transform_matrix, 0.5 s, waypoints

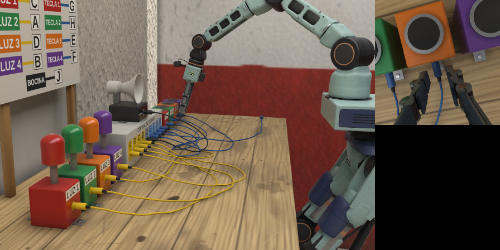R 631 -282 872, 26 0 -97, -4 -100 -1, 30. Base. Camera 374 1523 1205, 13 -97 -22, -99 -13 1
matrix: 0.965 -0.042 0.258 0.631 -0.044 -0.999 0.002 -0.282 0.258 -0.013 -0.966 0.872; gripper: 0.030
base: 0.000 0.000 0.000

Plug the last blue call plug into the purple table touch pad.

matrix: 0.908 -0.343 0.241 0.564 -0.335 -0.939 -0.075 -0.296 0.252 -0.013 -0.968 0.917
